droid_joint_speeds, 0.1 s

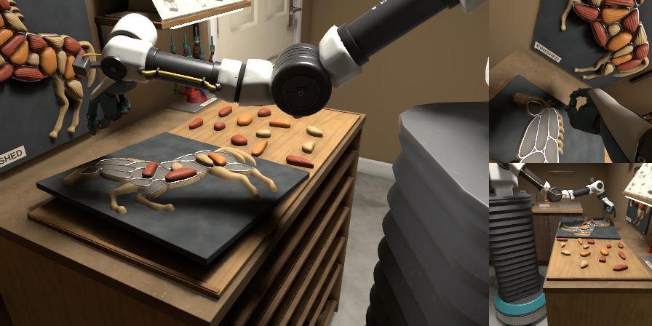R joints 44 12 57 -8 -75 33, 625 -395 118, -7 6 -100, 77 -63 -9, 0, tips 32 78 94, 28 110 121, 5 40 64, -10 38 59, -22 37 54. Torso joints 443. Base. Camera 363 401 471, -1 -88 -47, -100 2 -1

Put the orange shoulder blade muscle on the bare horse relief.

[0.15, 0.10, -0.51, 0.25, 0.39, -0.34, 1.00, 0.000, 0.000, 0.000, 0.000, 0.000, 0.000, 0.000, 0.000, 0.000, 0.000, 0.000, 0.000, 0.000, 0.000, 0.000, 0.000, 0.000, 0.000, 0.00]
